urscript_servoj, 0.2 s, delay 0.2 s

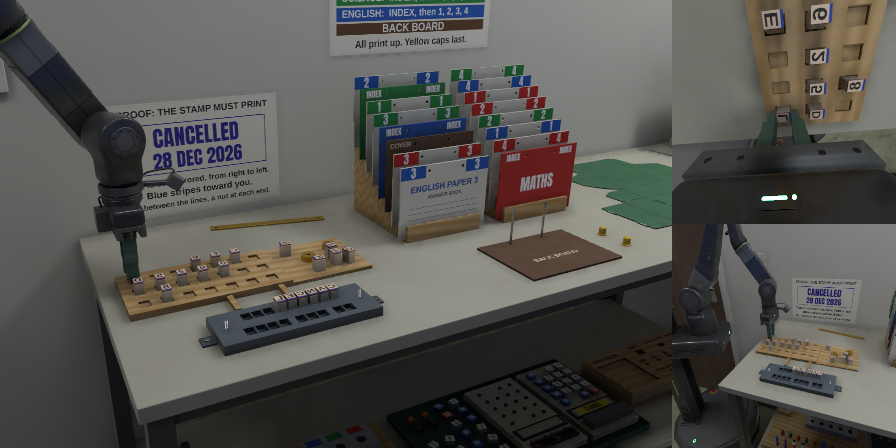R joints 7 36 111 0 33 17, 419 -107 886, 0 0 -100, -40 -92 0, 19. Torso joints 481. Base. Camera -112 -1001 1343, 72 60 -36, 64 -77 0
servoj([0.1142, 0.6304, 1.9313, -0.0029, 0.5833, 0.2977])
rq_move(211)
set_torso([0.481])
set_base([0.000, 0.000, 0.0000])

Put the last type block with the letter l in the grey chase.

servoj([0.1302, 0.5609, 1.9063, -0.0026, 0.6777, 0.2813])
rq_move(255)
